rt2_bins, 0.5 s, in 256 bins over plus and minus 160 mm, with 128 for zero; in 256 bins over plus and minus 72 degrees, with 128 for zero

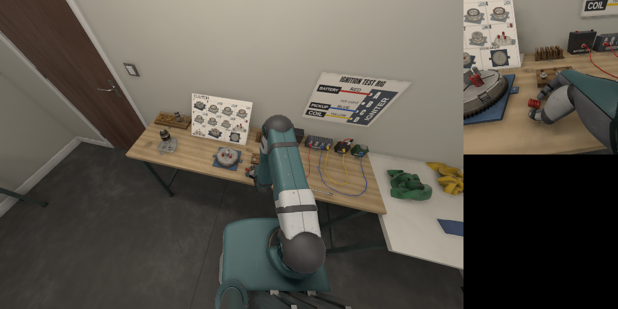R 515 75 15, 43 55 -72, 79 -62 0, 16, tips 15 25 124, 15 69 125, 7 44 75. Base. Head 1 54. Camera 13 174 876, 59 1 -81, 2 -100 0

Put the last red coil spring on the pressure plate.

0 128 128 128 128 128 129 231 128 131 128 128 124 128 128 128 128 128 128 128 128 128
